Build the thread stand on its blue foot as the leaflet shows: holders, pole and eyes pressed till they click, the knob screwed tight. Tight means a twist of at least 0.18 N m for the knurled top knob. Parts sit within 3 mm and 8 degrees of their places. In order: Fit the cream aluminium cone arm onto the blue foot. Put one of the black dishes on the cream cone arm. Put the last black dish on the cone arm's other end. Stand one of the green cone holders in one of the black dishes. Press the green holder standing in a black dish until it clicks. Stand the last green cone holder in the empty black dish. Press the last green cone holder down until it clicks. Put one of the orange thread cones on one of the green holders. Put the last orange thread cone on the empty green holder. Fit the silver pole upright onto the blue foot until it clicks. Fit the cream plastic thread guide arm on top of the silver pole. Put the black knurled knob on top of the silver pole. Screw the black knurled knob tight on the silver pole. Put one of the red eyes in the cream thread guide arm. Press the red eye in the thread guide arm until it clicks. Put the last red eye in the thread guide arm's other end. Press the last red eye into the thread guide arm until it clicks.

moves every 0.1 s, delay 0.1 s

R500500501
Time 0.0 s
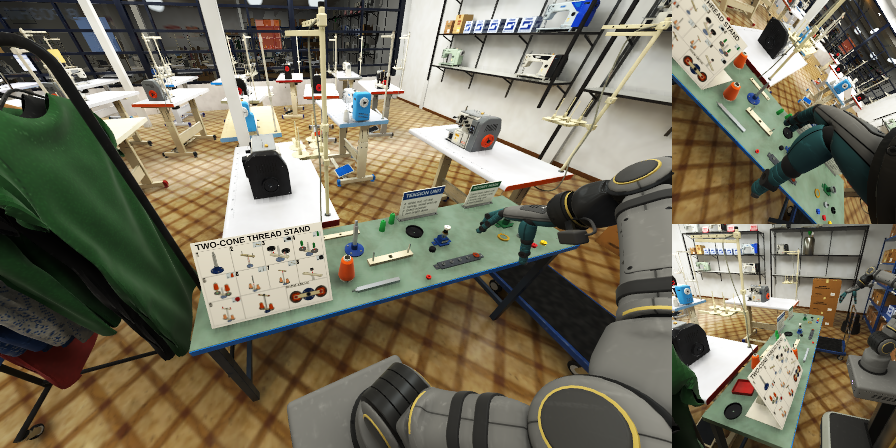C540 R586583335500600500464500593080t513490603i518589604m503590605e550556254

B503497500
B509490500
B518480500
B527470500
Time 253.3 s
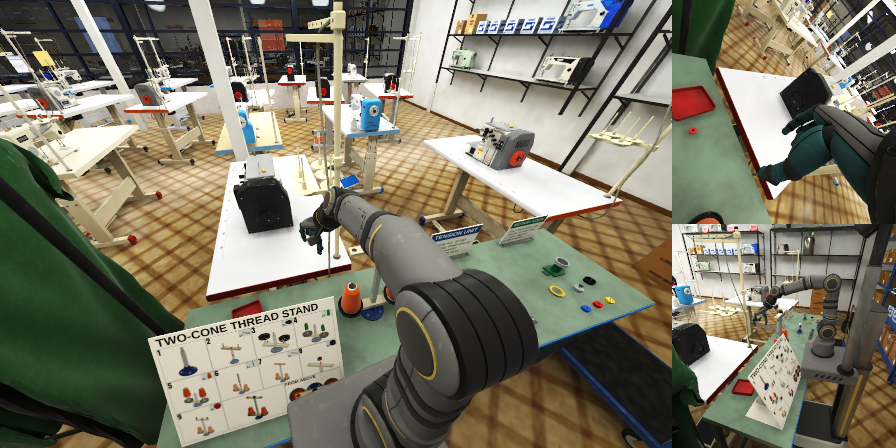C540 R479617365500600499428501569036t513505605i513573605m505537562e524549278

R468548503501475500500
R471547498500475501500
R474548493500474501500
R475550489500474501500
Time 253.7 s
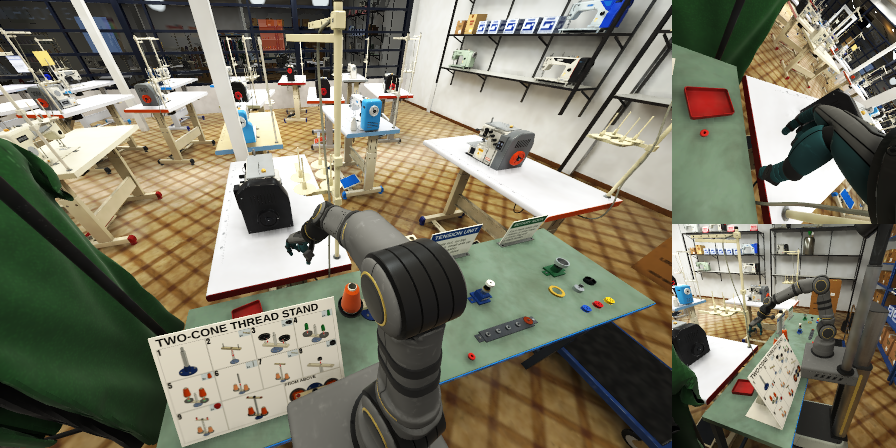C540 R470632366500600500412501547036t513505605i513573605m505537562e517551289

R475552485500474501500
R475554483500474500500
R476555482500475500500
R476556481501475500500
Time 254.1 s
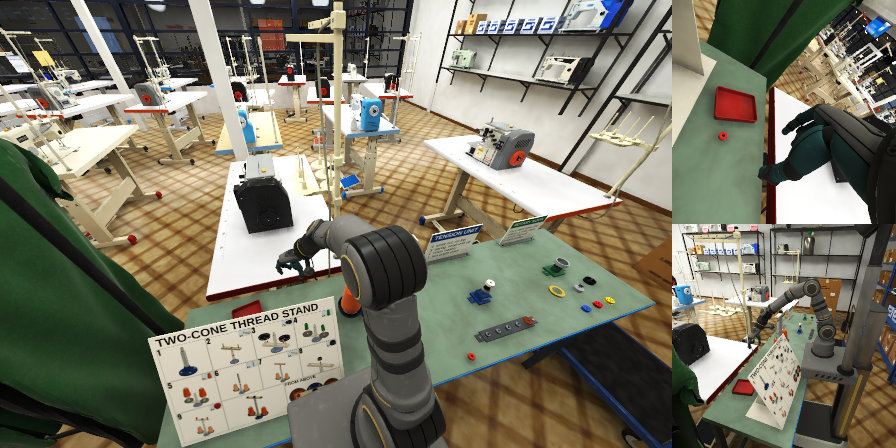C540 R462649361501600500402501521036t513505605i513573605m505537562e512556300

R476556480500475501500
R476555480500474501500
R476553481500475501500
R478549483500477501500
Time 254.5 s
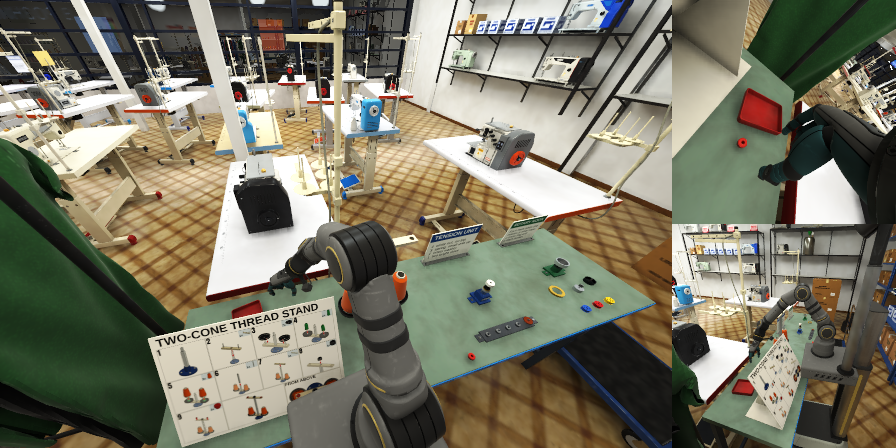C540 R454666355500600500400500494036t513505605i513573605m505537562e507564310

R482541485500481500500
R486532488500486500500
R491520492500491500500
hold
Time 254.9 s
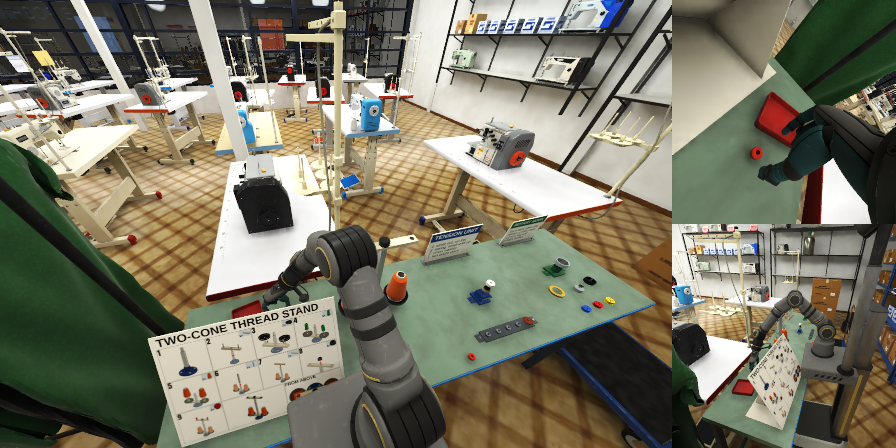C540 R449677350500600500403500476036t513505605i513573605m505537562e503572317

R499504499
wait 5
R501499500
hold
hold
R501499500
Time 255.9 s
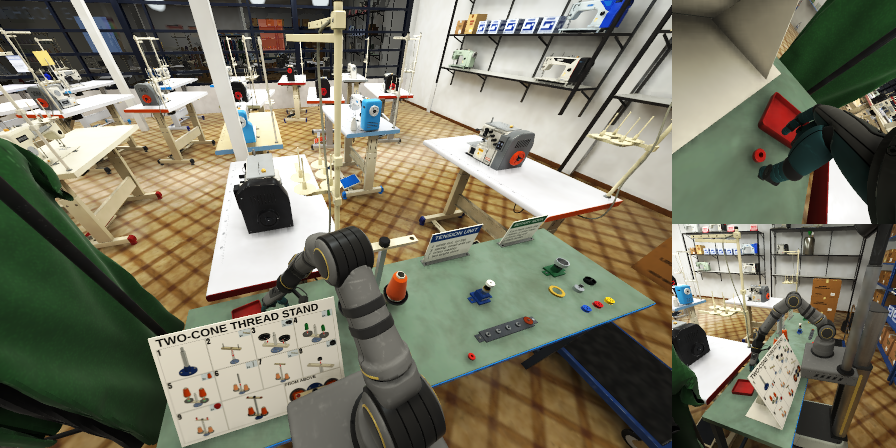C540 R449678350500600500403500475036t513505605i513573605m505537562e503573317

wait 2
R501507500t500503500i500495500
R502515500
R502522500t500503500i500495500
R502525500t500503500i500495500
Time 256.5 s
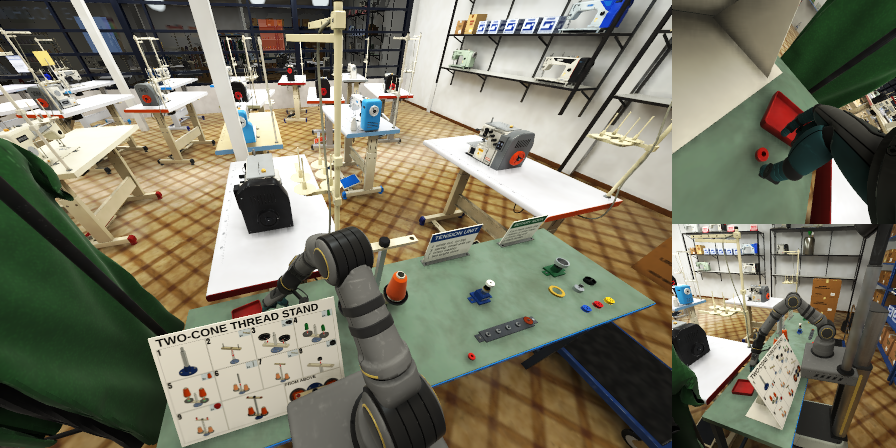C540 R449682350500600500403500475031t513508605i513568605m505537562e502575319

R501523500t500504500i500495500
R501519500t500504500i500495500
Rt500504500i500495500
Rt500504500i500495500
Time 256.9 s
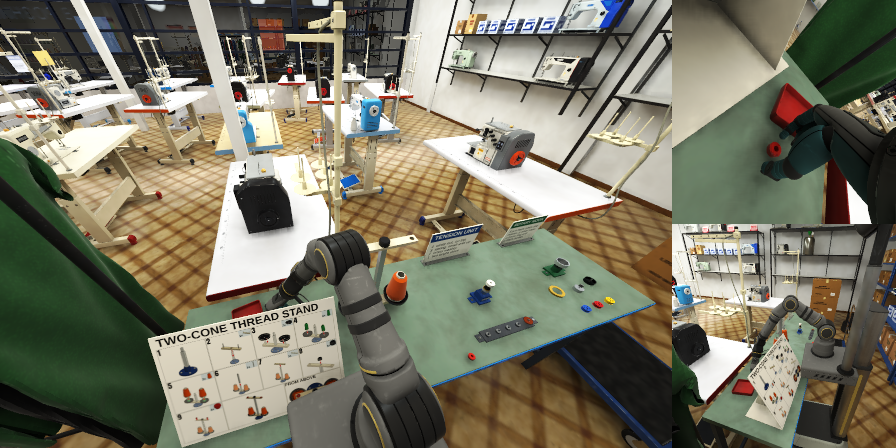C540 R449688350500600500403500475025t513512605i513562605m505536562e502579322

R500502500t500504500i500495500
Rt500504500i500495500
Rt500505500i500495500
Rt500505500i500495500
